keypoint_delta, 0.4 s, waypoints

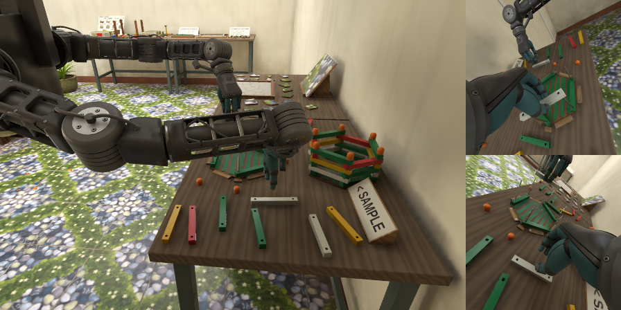R 96 413 621, 0 100 0, 1 0 100, 27, tips 15 26 124, 24 68 125, 6 68 126, -10 40 66. L -21 347 908, 0 100 0, -41 0 91, 11, tips 15 -35 124, 23 -61 125, 6 -61 125, -10 -43 55. Base. Camera 1280, 0 48 88, 100 1 0

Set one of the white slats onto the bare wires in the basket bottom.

R495546488501500504501500495t500500500m500500499r500500501 L499515504503500483494499503t502484495i499508498m499508496r500500500 B500500500
